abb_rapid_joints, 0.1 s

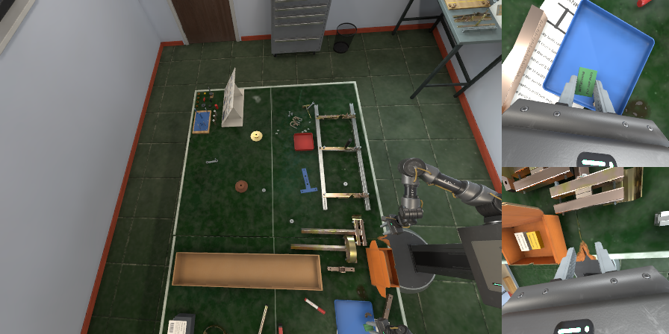R joints 92 38 -116 131 -54 -26 -6, 421 -186 122, 21 23 -95, 3 -97 -23, 36. L joints 89 42 -123 99 -45 -30 -27, 589 346 68, 44 9 -89, 19 -98 0, 31. Torso joints 755. Base. Camera 1119 -72 1584, 9 -37 -93, -99 0 -10
T_ROB_R: MoveAbsJ [92.5,38.0,-116.5,130.9,-54.4,-25.9,-5.9], vmax, fine, tool0;
T_ROB_R: g_MoveTo 36.4;
T_ROB_L: MoveAbsJ [88.9,42.3,-122.6,99.0,-44.8,-30.1,-27.5], vmax, fine, tool0;
T_ROB_L: g_MoveTo 31.5;
Set_torso [755.2];
Set_base [0.0,0.0,0.0];

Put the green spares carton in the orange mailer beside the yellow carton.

T_ROB_R: MoveAbsJ [92.4,38.0,-116.5,130.9,-54.3,-25.9,-5.9], vmax, fine, tool0;
T_ROB_L: MoveAbsJ [89.3,42.5,-122.5,99.4,-45.4,-30.1,-27.1], vmax, fine, tool0;
T_ROB_L: g_MoveTo 28.7;
Set_base [0.2,0.0,0.0];
